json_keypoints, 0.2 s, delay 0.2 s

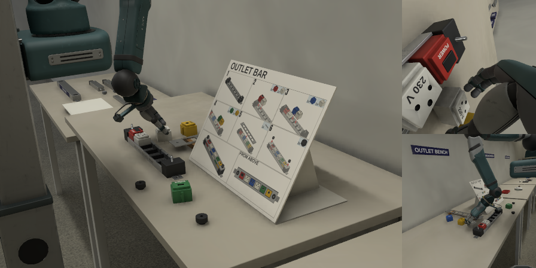R 361 232 893, 56 -13 -82, 22 98 0, 64, tips 16 7 125, 24 86 125, 6 87 125. Base. Camera -140 -1090 1343, 41 85 -32, 89 -45 -6
{"arm": {"points": [293.3, 246.6, 990.4, 351.9, 190.4, 892.5, 370.2, 272.8, 892.5], "thumb": [15.5, 6.8, 124.6], "index": [24.0, 85.9, 125.1], "middle": [6.4, 86.5, 125.5]}, "base": [0.0, 0.0, 0.000]}

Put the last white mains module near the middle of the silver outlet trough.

{"arm": {"points": [289.6, 248.1, 980.9, 348.7, 192.3, 883.0, 366.2, 274.9, 883.0], "thumb": [15.6, 6.9, 124.6], "index": [24.0, 85.9, 125.0], "middle": [6.3, 86.9, 125.5]}, "base": [0.2, 0.0, 0.000]}
